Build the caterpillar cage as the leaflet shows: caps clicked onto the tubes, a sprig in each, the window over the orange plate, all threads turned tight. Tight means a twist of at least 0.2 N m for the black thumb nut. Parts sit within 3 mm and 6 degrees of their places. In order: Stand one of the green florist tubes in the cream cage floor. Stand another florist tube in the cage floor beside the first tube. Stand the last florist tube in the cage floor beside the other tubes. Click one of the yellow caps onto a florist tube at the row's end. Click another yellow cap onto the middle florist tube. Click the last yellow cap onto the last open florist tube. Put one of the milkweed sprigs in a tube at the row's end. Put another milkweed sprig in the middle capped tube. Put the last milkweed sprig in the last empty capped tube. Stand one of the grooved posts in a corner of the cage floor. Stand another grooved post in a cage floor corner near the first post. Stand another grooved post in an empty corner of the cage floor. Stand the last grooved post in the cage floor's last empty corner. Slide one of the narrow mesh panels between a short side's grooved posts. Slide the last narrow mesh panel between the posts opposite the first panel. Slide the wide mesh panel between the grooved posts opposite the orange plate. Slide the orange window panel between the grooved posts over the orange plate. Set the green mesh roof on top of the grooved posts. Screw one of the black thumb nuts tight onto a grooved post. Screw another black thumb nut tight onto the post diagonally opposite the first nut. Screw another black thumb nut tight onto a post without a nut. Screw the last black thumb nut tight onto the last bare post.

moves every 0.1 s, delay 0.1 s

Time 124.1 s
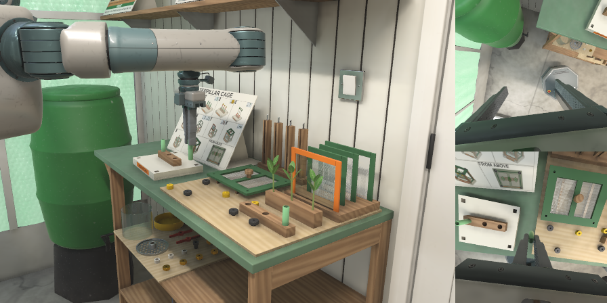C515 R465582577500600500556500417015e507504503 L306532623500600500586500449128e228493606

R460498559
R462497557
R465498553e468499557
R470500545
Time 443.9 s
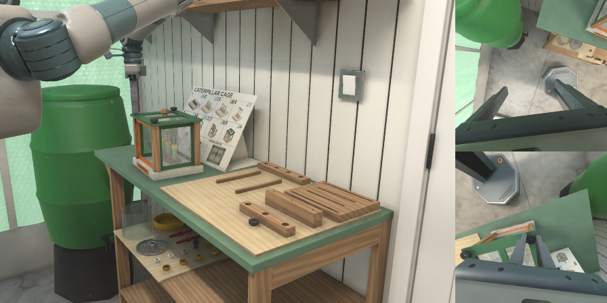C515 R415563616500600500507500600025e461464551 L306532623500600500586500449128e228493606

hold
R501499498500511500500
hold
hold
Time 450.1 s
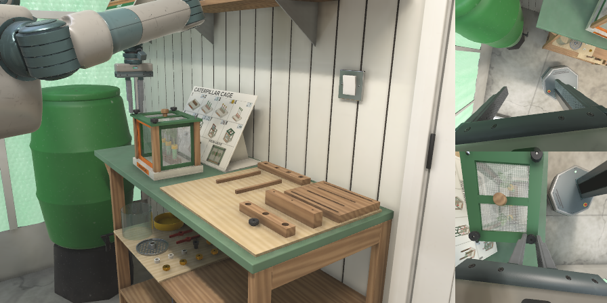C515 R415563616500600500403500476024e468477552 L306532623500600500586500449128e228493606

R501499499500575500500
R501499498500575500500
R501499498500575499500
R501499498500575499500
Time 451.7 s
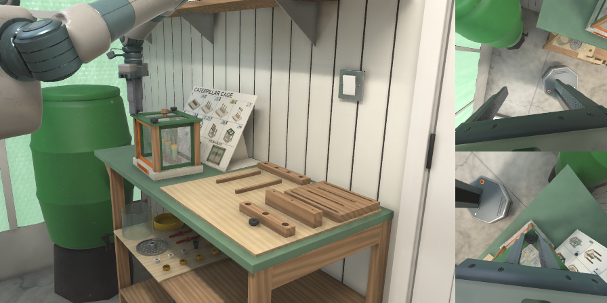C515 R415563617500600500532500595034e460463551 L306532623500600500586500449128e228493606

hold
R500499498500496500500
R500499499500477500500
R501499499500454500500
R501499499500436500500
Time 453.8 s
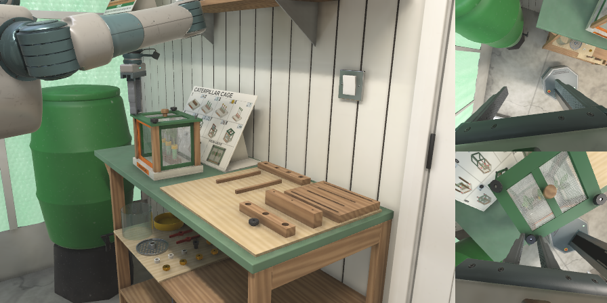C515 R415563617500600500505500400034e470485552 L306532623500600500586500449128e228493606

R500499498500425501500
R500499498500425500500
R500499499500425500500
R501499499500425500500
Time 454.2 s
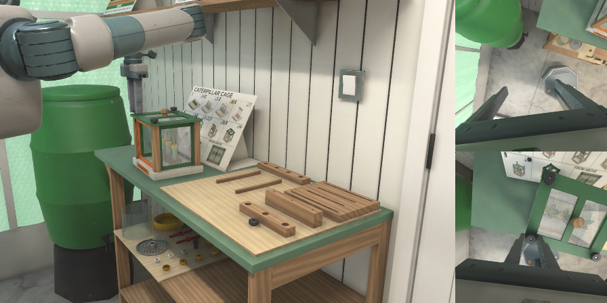C515 R415563616500600500578500437034e471487552 L306532623500600500586500449128e228493606

R501499499500425500500
R501500498500425500500e500507501
R500499498500429500500
R500499498500448500500
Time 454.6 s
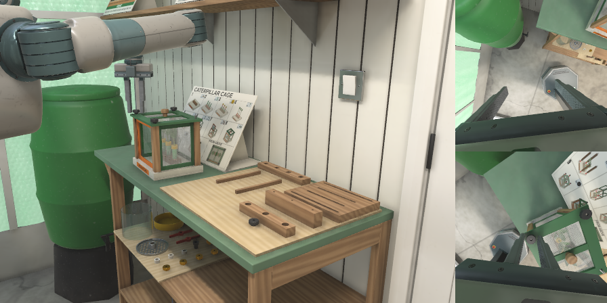C515 R415563617500600500599500515034e471490552 L306532623500600500586500449128e228493606

hold
hold
R501499499500497500465
hold
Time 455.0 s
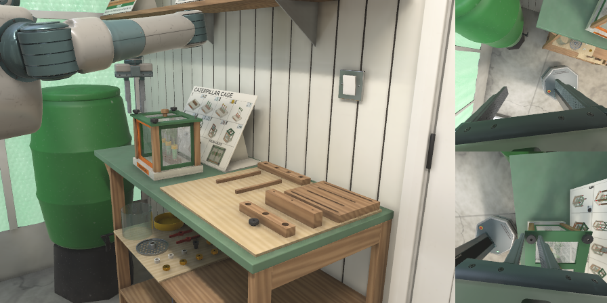C515 R415563617500600500592500539025e471491552 L306532623500600500586500449128e228493606

hold
hold
R500499498501504500500
R500499498501524500500
R500499498500546500500
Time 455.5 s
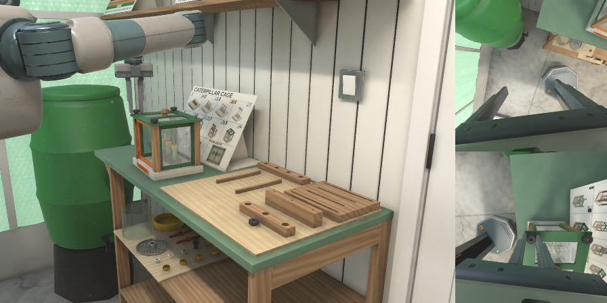C515 R415563617500600500593500538025e471491552 L306532623500600500586500449128e228493606

R501499499500564500500
R501499499500572500500
R501499499500574500500e497491501
R501499499500575500500
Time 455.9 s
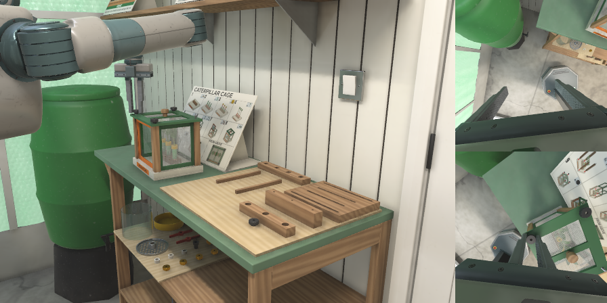C515 R415563617500600500596500471025e471489552 L306532623500600500586500449128e228493606

R500499498500575499500
R500499498500575499500
R500499498500575499500
R500499498500575500500
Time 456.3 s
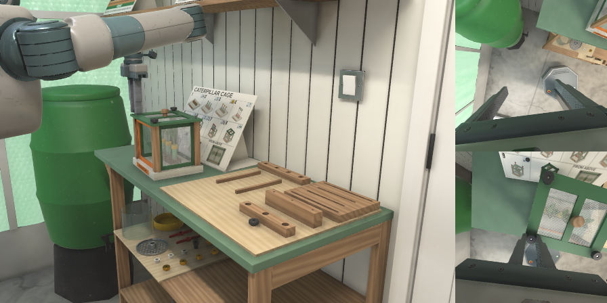C515 R415563617500600500543500410025e470486552 L306532623500600500586500449128e228493606

R500499498500575500500e496490501
R500499498500575500500
R500499498500575500500
R501499498500575500500
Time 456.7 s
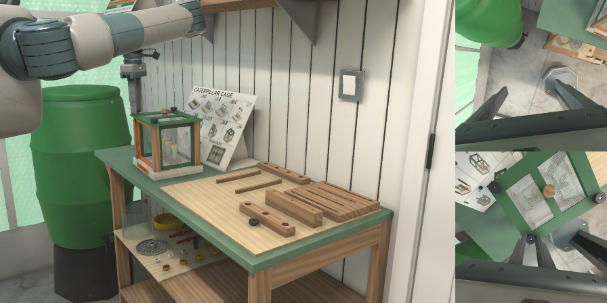C515 R415563617500600500462500408025e469482552 L306532623500600500586500449128e228493606

R501499498500575500500e494488501
R501499498500575500500
R500499498500575500500
R500499498500575500500
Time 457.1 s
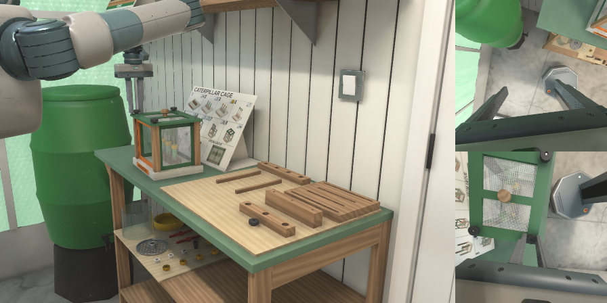C515 R415563617500600500406500467025e468478552 L306532623500600500586500449128e228493606

R500499499500575500500
R500499499500575500500e491486502
R501499499500575500500
R501499499500575500500
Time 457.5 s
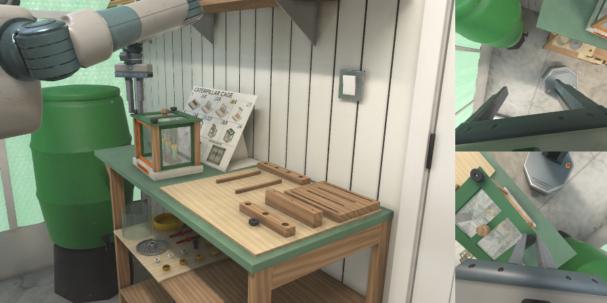C515 R415563617500600500412500548025e466473551 L306532623500600500586500449128e228493606

R501499498500575500500
R500499498500575500500
R500499498500575500500e486481502
R500499499500571500500
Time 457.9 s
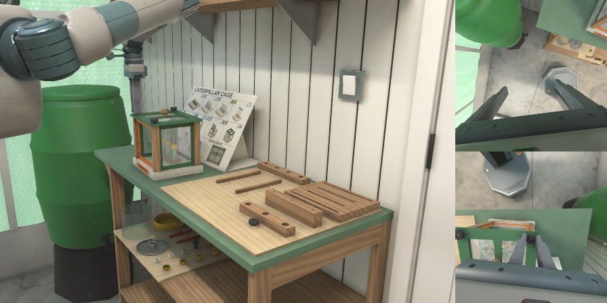C515 R415563616500600500477500597025e463468551 L306532623500600500586500449128e228493606

R500499499500552500500
hold
R501499499500511500500
hold
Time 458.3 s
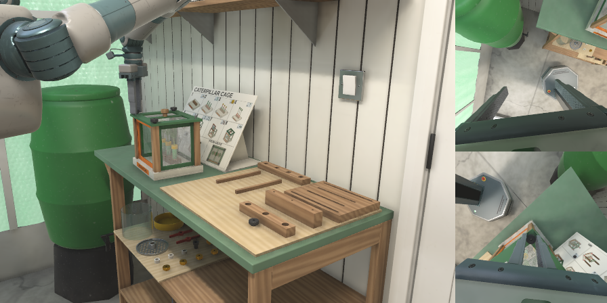C515 R415563616500600500531500595025e461464551 L306532623500600500586500449128e228493606

hold
hold
R501499498500500500510
hold
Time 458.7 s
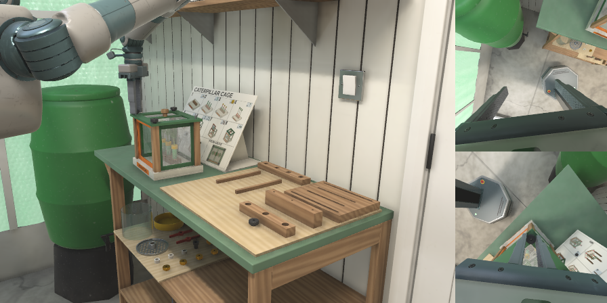C515 R415563617500600500532500595025e461464551 L306532623500600500586500449128e228493606

R500499498
hold
R500499498500488500500
R500499498501465500500
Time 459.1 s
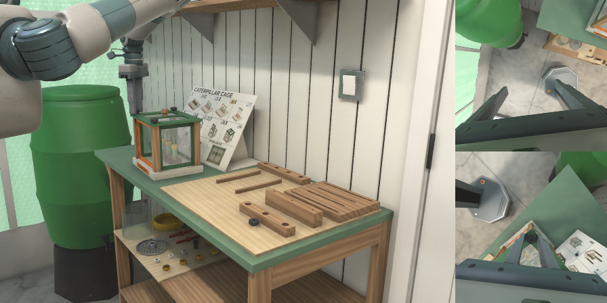C515 R415563616500600500530500595035e461464551 L306532623500600500586500449128e228493606

R501500499501444500500
R501500499501431500500
R500499499500427500500
R500499498500426500500
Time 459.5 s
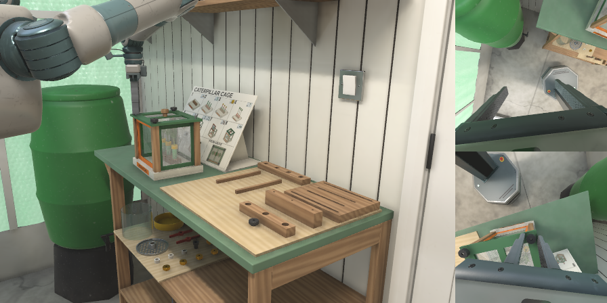C515 R415563617500600500464500593035e464469551 L306532623500600500586500449128e228493606

R500499498500425500500
R500499498501425500500e506517502
R500499498501425500500
R501499498500425500500
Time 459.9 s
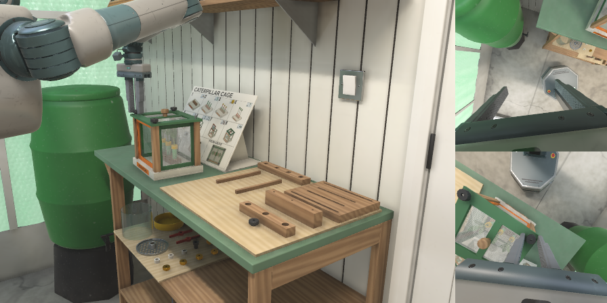C515 R415563616500600500407500536035e467475551 L306532623500600500586500449128e228493606

R500499499500425500500
R501500499500425500500
R500500499500425500500e503515502
R501499498500425500500
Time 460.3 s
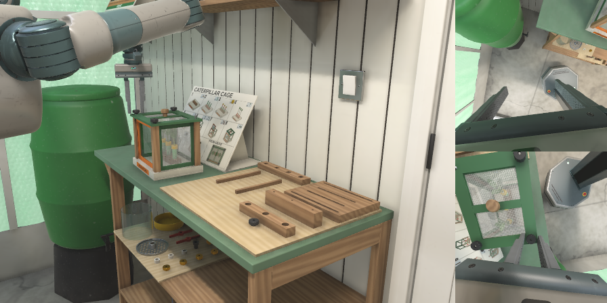C515 R415563617500600500411500455035e469480552 L306532623500600500586500449128e228493606

R500499498500425500500
R500499498500425501500
R500499498500425501500e502511501
R501499499500425500500
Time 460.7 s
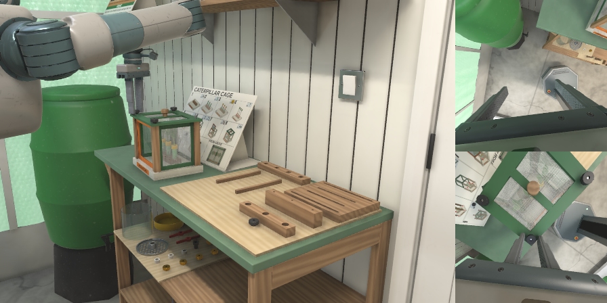C515 R415563616500600500474500403035e470484552 L306532623500600500586500449128e228493606

R501499499500425500500
R500499498500425500500
R500499498500425500500
R500499498500426500500
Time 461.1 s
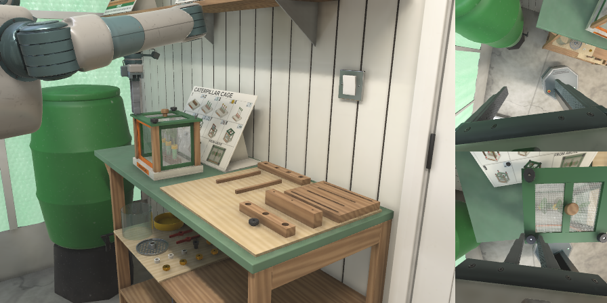C515 R415563616500600500554500416035e471487552 L306532623500600500586500449128e228493606

R500499499500425500500e500507501
R500500498500425500500
R500499499500425500500
R500499498500425500500
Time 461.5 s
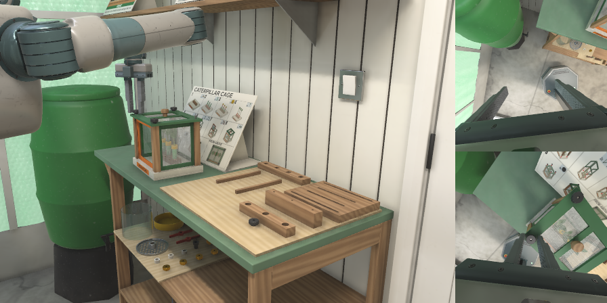C515 R415563616500600500599500484035e471489552 L306532623500600500586500449128e228493606

R501499499500438500500
R501500498500460500500
hold
hold
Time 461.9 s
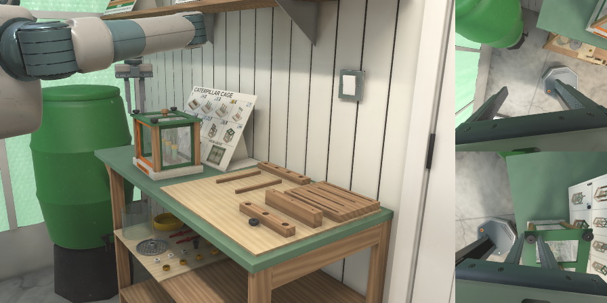C515 R415563616500600500592500538035e471492552 L306532623500600500586500449128e228493606

R500499499500499500465
hold
hold
hold
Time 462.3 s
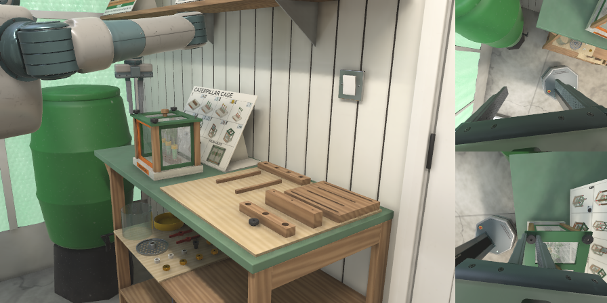C515 R415563617500600499592500539025e471492553 L306532623500600500586500449128e228493606

R500499498501512500500
R500499498501535500500
R500499498501556500500e499494500
R501499498500569500500
R501499499500573500500
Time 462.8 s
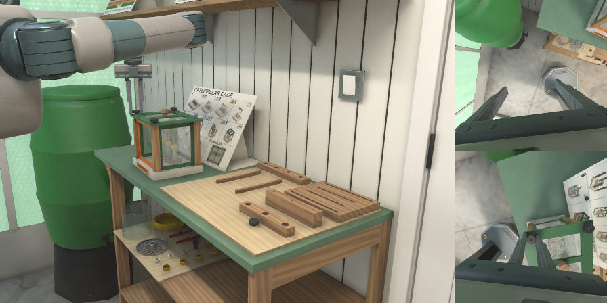C515 R415563616500600500600500501025e471490552 L306532623500600500586500449128e228493606

R501499499500574500500
R501499499500575500500e497490500
R501499499500575500500
R501499499500575500500
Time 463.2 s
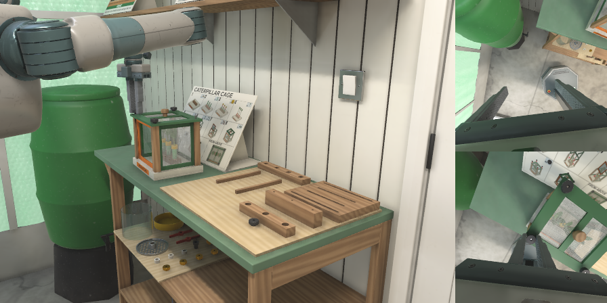C515 R415564617500600499569500427025e470487552 L306532623500600500586500449128e228493606

R500499498500575500500
R501499498500575499500
R501499498500575499500
R500499498500575499500
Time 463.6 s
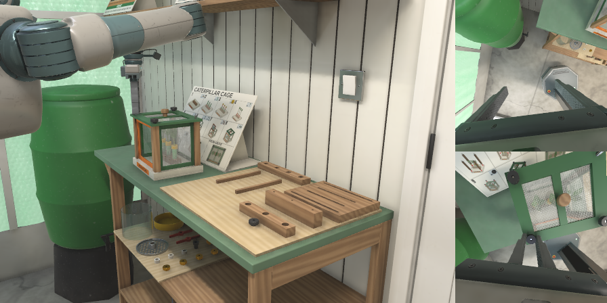C515 R415564617500600499492499400025e470484552 L306532623500600500586500449128e228493606

R500499498500575499500e495489501
R500499498500575499500
R501499498500575500500
R501499498500575500500
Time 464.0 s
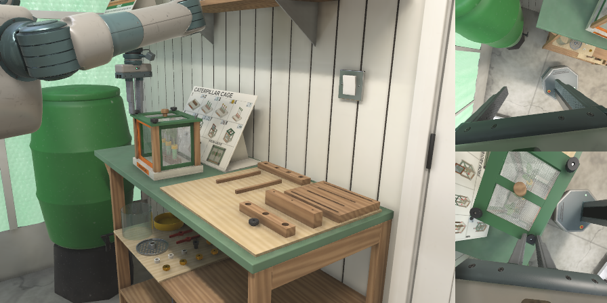C515 R415564617500600500421500439025e469481552 L306532623500600500586500449128e228493606

R501499498500575500500e494485500
R501499499500575499500
R500499499500575499500
R500499498500575499500
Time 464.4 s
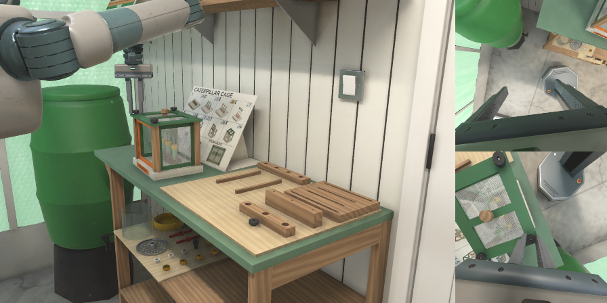C515 R415564617499600500402500518025e467476552 L306532623500600500586500449128e228493606

R500499498500575499500
R501499498500575500500
R501499498500575500500
R501499498500575500500
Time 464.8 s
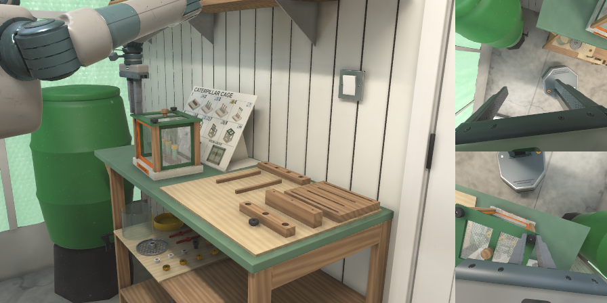C515 R415564617500600500448500585025e465471551 L306532623500600500586500449128e228493606

R500499499499575500500e485481502
R500499499499563500500
R500499499499540500500
R500499498500519500500
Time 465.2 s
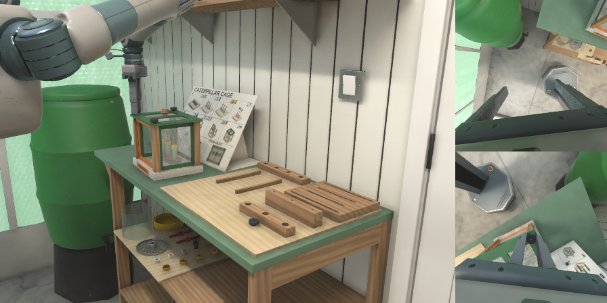C515 R415564617500600500523500597025e461465551 L306532623500600500586500449128e228493606

R501499498500506500500
hold
hold
R500499498500500500510
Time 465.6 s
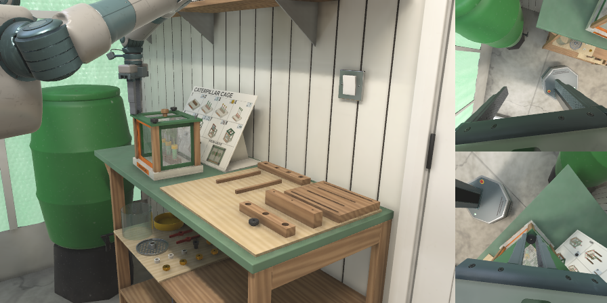C515 R415564617500600500532500595025e461464551 L306532623500600500586500449128e228493606

R500499498500500500509
hold
hold
R501499499500496500500
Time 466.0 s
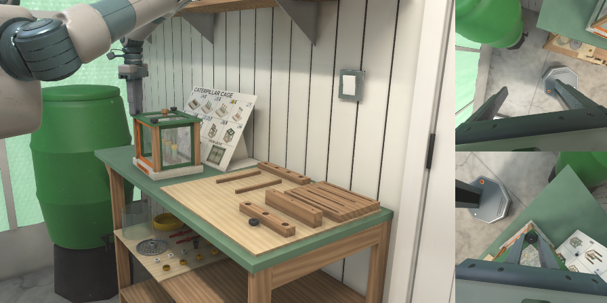C515 R415564616500600500532500595034e461464551 L306532623500600500586500449128e228493606

R501499499500477500500
R501499499500455500500
R500499498500438500500
R500499498500430500500
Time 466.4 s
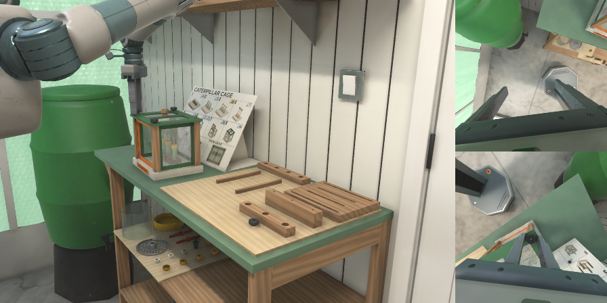C515 R415564617500600500495500600034e463468551 L306532623500600500586500449128e228493606

R500499498500428500500
R501499499501427500500
R500499499501427500500
R500499498501427500500
